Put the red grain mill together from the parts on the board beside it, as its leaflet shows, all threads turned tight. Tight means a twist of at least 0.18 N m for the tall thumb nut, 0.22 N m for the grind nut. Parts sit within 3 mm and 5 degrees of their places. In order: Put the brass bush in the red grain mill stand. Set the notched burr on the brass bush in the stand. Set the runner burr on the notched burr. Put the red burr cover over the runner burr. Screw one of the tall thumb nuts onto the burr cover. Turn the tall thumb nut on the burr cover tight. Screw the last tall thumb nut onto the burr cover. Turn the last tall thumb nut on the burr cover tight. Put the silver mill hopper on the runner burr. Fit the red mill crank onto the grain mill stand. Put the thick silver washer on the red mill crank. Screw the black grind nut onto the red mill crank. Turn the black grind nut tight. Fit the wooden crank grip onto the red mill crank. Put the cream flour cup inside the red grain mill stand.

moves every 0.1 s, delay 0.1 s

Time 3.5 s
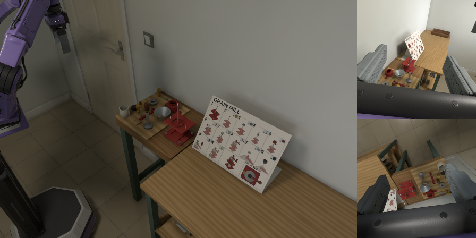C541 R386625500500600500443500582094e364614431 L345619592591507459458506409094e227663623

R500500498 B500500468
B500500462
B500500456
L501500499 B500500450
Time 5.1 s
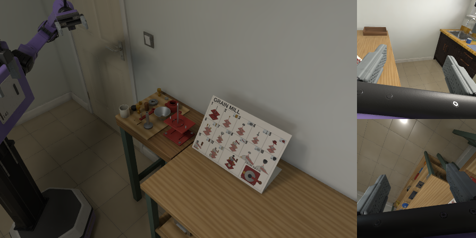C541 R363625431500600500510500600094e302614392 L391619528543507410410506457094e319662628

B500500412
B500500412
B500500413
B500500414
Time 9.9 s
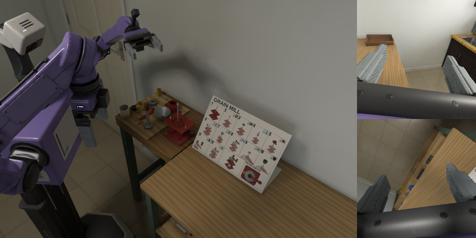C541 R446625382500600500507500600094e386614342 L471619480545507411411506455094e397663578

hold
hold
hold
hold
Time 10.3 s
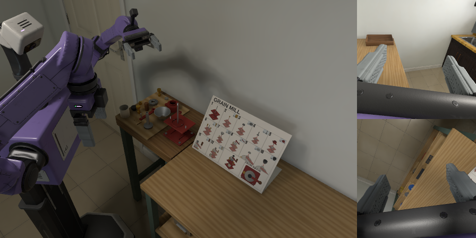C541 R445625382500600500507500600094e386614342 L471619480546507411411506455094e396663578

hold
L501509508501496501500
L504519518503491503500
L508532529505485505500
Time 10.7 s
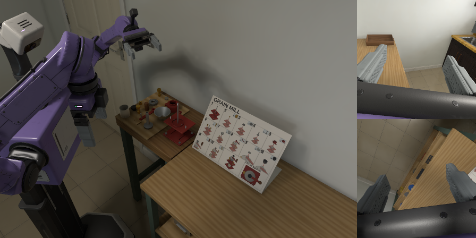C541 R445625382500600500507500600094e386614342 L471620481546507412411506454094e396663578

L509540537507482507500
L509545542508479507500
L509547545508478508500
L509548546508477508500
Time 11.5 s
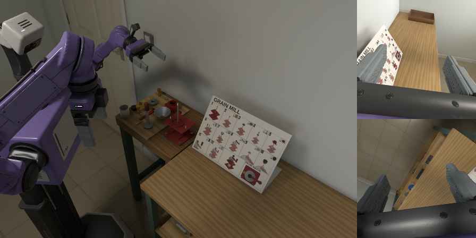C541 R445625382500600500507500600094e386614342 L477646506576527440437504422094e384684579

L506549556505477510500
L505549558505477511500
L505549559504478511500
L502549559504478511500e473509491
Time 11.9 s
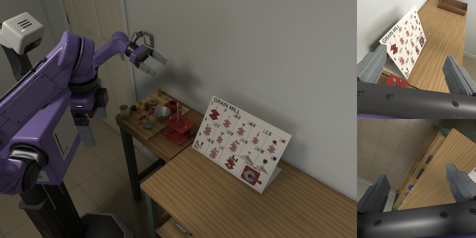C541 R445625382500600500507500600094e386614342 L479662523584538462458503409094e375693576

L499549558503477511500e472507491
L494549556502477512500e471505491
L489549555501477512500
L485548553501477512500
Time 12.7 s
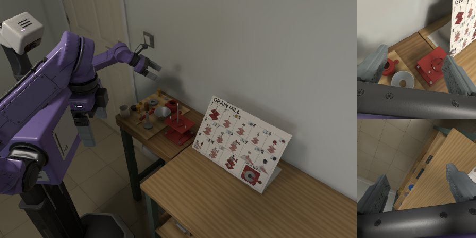C541 R445625382500600500507500600094e386614342 L474693559580560505506501400091e357698570

L468549543497478511494
L467548539497477511500
L465548536496477511493
L464548532495477511500
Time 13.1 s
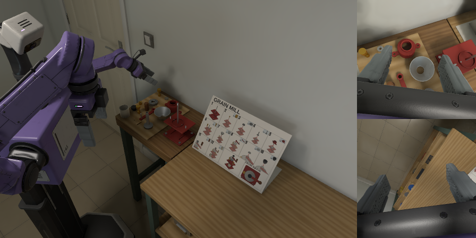C541 R445625382500600500507500600094e386614342 L465709573569569521529500404077e348699565

L463548529494477510489
L463548525494477510500
L462548523493477509487e483485494
L462547521493478509500e485477498
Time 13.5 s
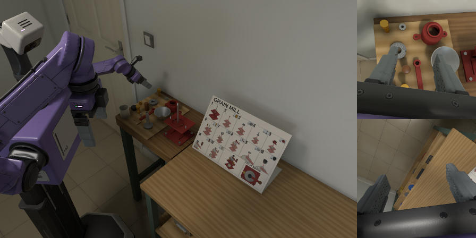C541 R445625382500600500507500600094e386614342 L453724583554578533552499415059e342699561

L463545519493479508494e487469502
L468538516494482507500e492471504
L475530512496486506500e495475505
L484519507497491504500e499483504
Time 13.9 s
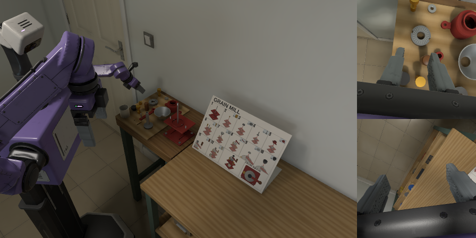C541 R445625382500600500507500600094e386614343 L442738589538584537571499429040e337691560

hold
L497504501
hold
hold
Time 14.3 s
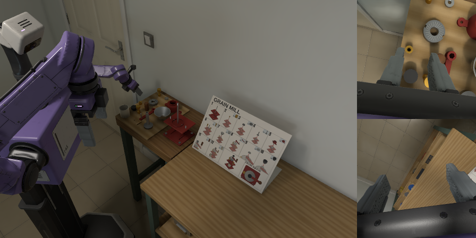C541 R445625382500600500507500600094e386614342 L438743591533587538576500435040e337687561

hold
L498511503e501495502
L497524506e503493504
L497539509e506496506
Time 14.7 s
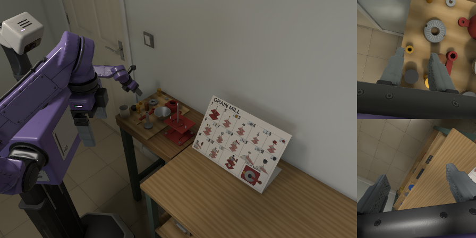C541 R445625382500600500507500600094e386614342 L437745591532587538576500435040e337686561

L498547512501500500500e511495510
L502548514e516498513
L505543515e517504512
L507533513e516507510
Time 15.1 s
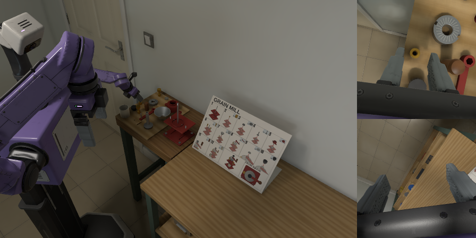C541 R445625382500600500507500600094e386614343 L438761596532586539576500435040e341685565

L507523510
L504513506
hold
hold
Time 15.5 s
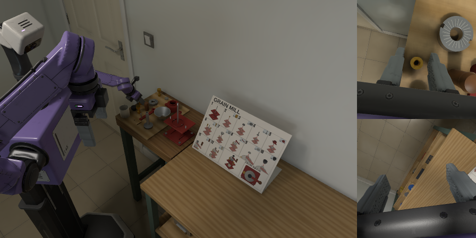C541 R445625382500600500507500600094e386614343 L439767598532586539576500435040e345687567

L500500500500500500469
hold
hold
hold
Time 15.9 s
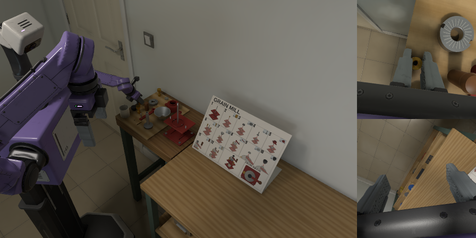C541 R445625382500600500507500600094e386614343 L439767598532586539576500435018e345687567

L500498499
L499487496
L499474492500501500500
L506462482500504500500
L517457472500509500500
L529457462500513500500
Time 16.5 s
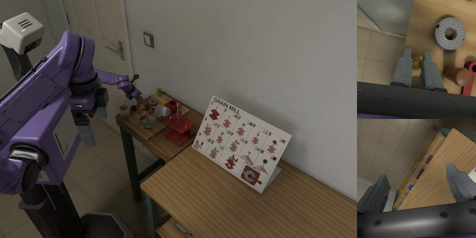C541 R445625383500600500507500600094e386614343 L440761596533586538576500435018e343685566

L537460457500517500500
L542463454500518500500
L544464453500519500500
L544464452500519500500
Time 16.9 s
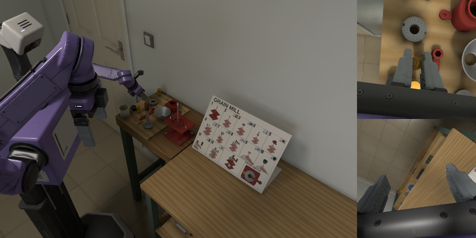C541 R445625382500600500507500600094e386614343 L450747584538586533564500423018e347681569

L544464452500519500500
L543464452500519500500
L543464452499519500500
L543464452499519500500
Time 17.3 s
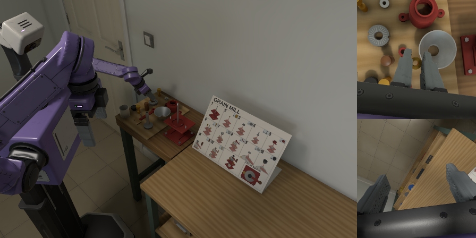C541 R445625382500600500507500600094e386614343 L464736569544586524547501412012e358680575

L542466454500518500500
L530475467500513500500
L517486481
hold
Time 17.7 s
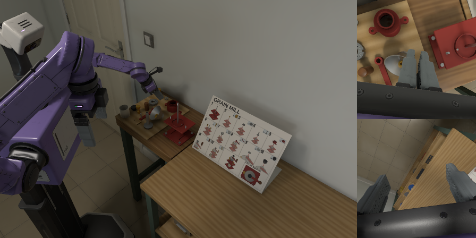C541 R445625382500600500507500600094e386614343 L476725554548587515529501404009e373678579

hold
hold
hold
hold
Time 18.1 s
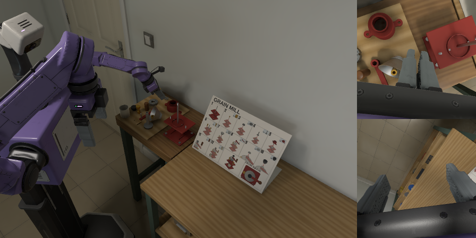C541 R445625382500600500507500600094e386614343 L478724552548587514527500404009e375677579

B500500500
L499501500500500500518
L492507503500502499500
L483516505500505498500
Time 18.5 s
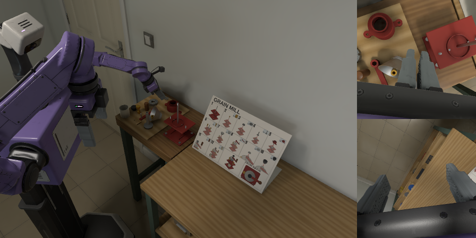C541 R445625382500600500507500600094e386614343 L478724552548587514527500404024e375677579

L472526509501508497500
L464534511501511496500
L458539513501512495500
L456541513501512494500
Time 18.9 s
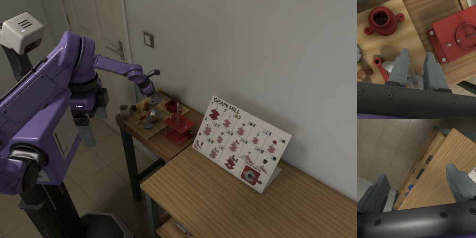C541 R446625382500600500507500600094e386614343 L471731555551585511520501402027e364680577

L457541512500512494500
L462541511500511495500
L474538509500509497500
L486533506501505498500
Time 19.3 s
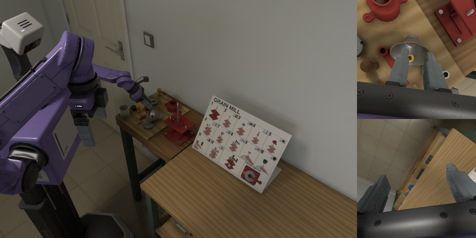C541 R445625382500600500507500600094e386614343 L458744559557582504507500400027e345682568

L495522503
L499512501
hold
L500501500
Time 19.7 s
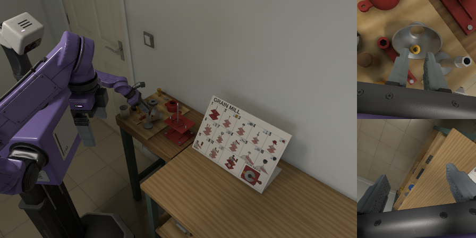C541 R446625383500600500507500600094e386614343 L454753560559581502502501400027e342683566

hold
hold
L504506500502503499500
L508513500503505498500
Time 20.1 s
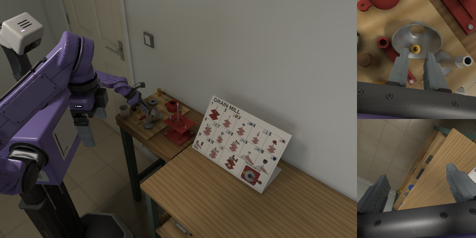C541 R445625382500600500507500600094e386614343 L454753560559581502502501400027e342683566

L511518500504506497500
L513520500504506497500
L513519501
L513518500
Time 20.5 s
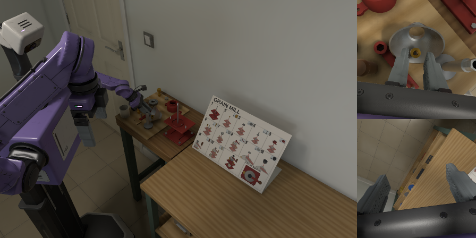C541 R445625382500600500507500600094e386614343 L457757561561579502497505400027e345685568

L512515501501501499500
L510512501
L506508500
L504504500
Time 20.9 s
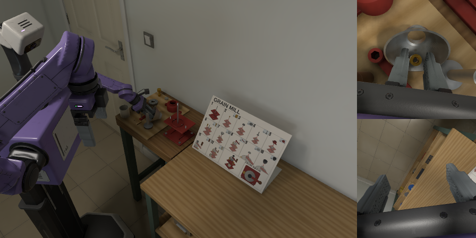C541 R445625382500600500507500600094e386614343 L461763561562578502495506400027e351688570

L501502500
hold
hold
L500500500500500500483
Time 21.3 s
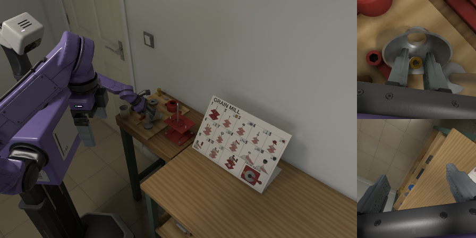C541 R445625382500600500507500600094e386614343 L462764561562578502495506400027e351688571

hold
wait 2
L500498499
L497487497
L495474494
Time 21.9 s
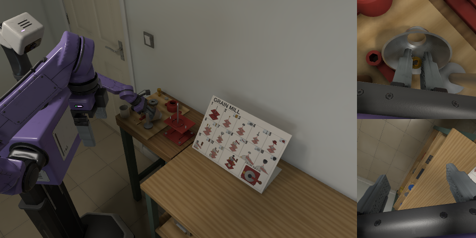C541 R445625382500600500507500600094e386614343 L462764561562578502495506400018e351688571

L493461491
L493453488
L498448485500500501500
L506446482499500502500
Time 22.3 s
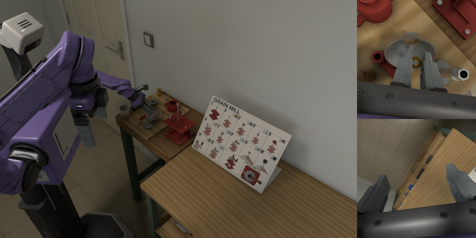C541 R445625382500600500507500600094e386614343 L460750557562578502495506400018e346684569

L519448477499500503500
L531451473499501504500
L540453470498501504500
L545455469498501504500
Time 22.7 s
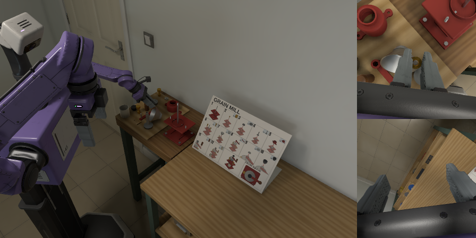C541 R445625382500600500507500600094e386614343 L466735551560580501494505400018e351682571

L547455468498501504500
L547456468498501504500
L547455468498501504500
L547455468498501504500
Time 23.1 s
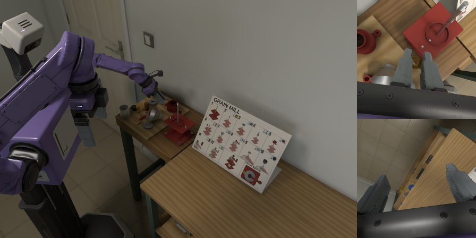C541 R445625382500600500507500600094e386614343 L480721541555583498493503400018e372679579

L547456468499501504500
L544461469499501504500
L535477475499500503500
L525495483499500502500
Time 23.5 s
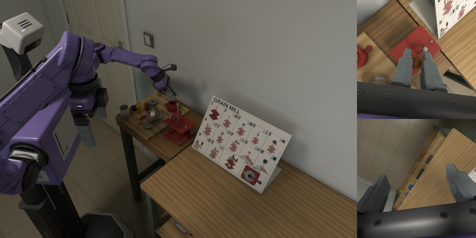C541 R446625382500600500507500600094e386614343 L495708531551586497492501400018e395672579

L513505491
hold
hold
L500501500
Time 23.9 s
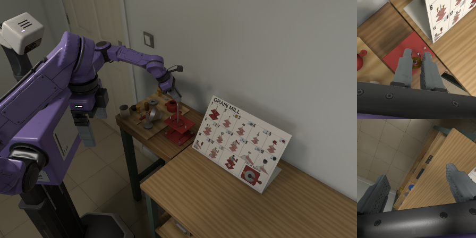C541 R446625382500600500507500600094e386614343 L500709528550587496492500400018e403669577

hold
hold
L500504499
L500508499
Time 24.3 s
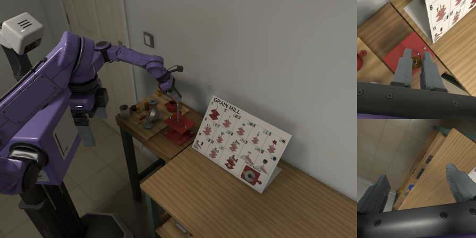C541 R445625382500600500507500600094e386614343 L500709528550586496492500400018e403669577

L500511499
L500512499
L500517499
L500523500
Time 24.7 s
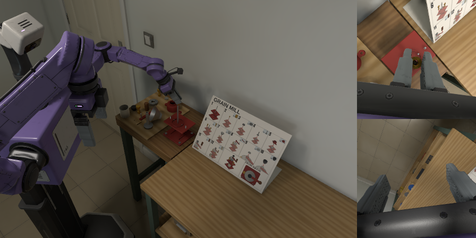C541 R445625382500600500507500600094e386614343 L500712527550586496492500400018e403669577

L500533500
L500542500
L500548499
L500550499
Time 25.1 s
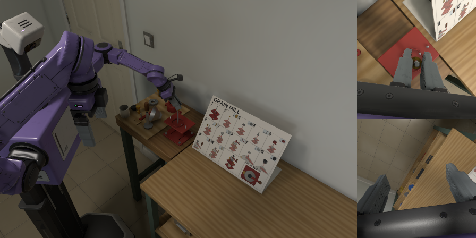C541 R445625383500600500507500600094e386614343 L500723528550587496492500400018e403671577

L500547499
L500542499
L499533499
L500524499
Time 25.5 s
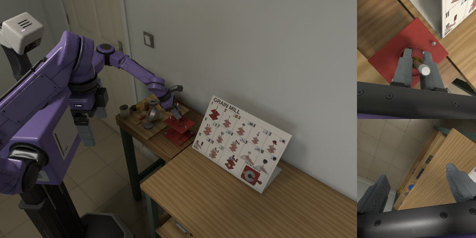C541 R445625383500600500507500600094e386614343 L500738528550586496492500400018e405672576

L500519499
L500515499
hold
hold
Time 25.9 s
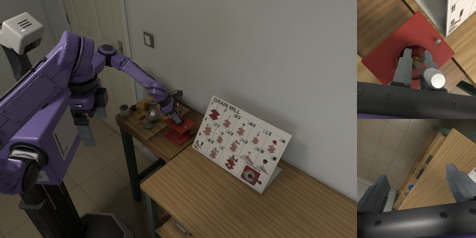C541 R445625383500600500507500600094e386614343 L500744528550586496492500400018e406673576

hold
L500501499
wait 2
L500501499500500500510
L500501499500500500508
hold
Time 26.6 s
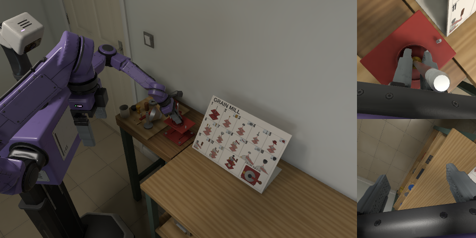C541 R445625383500600500507500600094e386614343 L500744527550586496492500400020e406673576

hold
L496493501
L489481502
L479471508500499500505
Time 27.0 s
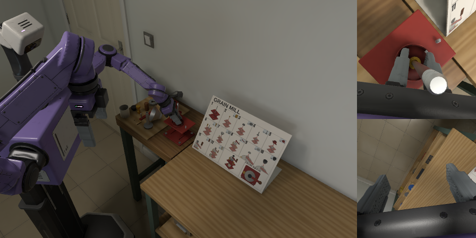C541 R446625382500600500507500600094e386614343 L500744527550586496492500400026e406673576

L468467518500497501500
L461475532500494501512
L459490546500492501500
L459505556500490500508e437509502
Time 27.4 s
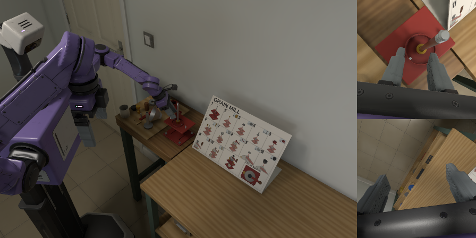C541 R445625382500600500507500600094e386614343 L490735534550586498496500400038e390675579

L461514561500489500500e438506498
L461517562500488500507e441504494
L461517562500488501500e445504491
L461517562500488501508e448502489
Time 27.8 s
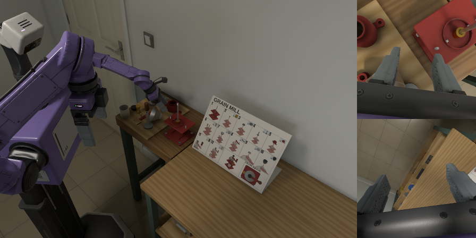C541 R445625383500600500507500600094e386614342 L479738550550586503506500400053e375677579

L461517562500489501500
L461517563501489500508
L461517563501489500500
L462517562500488500506
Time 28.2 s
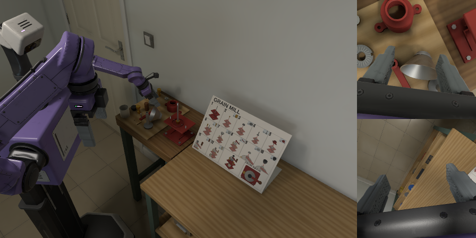C541 R445625382500600500507500600094e386614343 L467743570549587509518500402069e359677575

L463518561500488501500
L471519554500490501500
L484521543501493500500
L495519529
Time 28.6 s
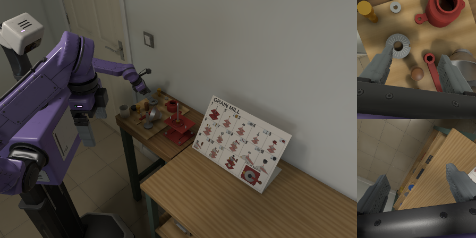C541 R445625382500600500507500600094e386614343 L456749589547587515530500405075e350678571

hold
L501506507500499500503
hold
hold
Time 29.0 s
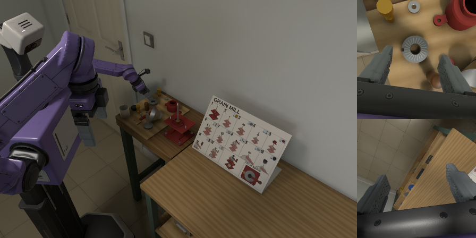C541 R446625383500600500507500600094e386614343 L455754597547587517533500406078e350680572

hold
hold
hold
L505509501
